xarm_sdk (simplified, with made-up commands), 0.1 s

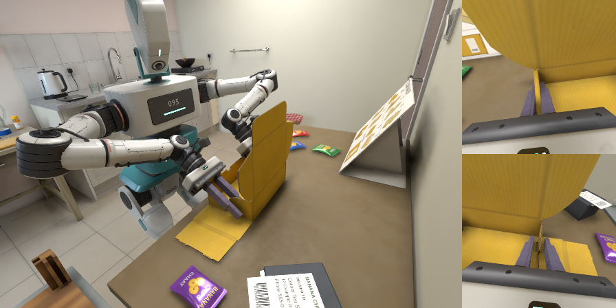R 543 -129 29, 81 8 -58, 10 -100 0, 26. L 539 102 21, 72 6 -69, 9 -100 1, 9. Camera 849 -502 451, -58 67 -45, 78 63 -7
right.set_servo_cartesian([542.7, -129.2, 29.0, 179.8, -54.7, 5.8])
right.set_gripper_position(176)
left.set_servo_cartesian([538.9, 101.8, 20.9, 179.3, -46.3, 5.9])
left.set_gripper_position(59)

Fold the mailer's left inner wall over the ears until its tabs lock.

right.set_servo_cartesian([529.7, -130.6, 52.1, 179.8, -54.7, 5.7])
left.set_servo_cartesian([539.0, 101.2, 20.8, 179.1, -46.6, 6.0])
left.set_gripper_position(0)
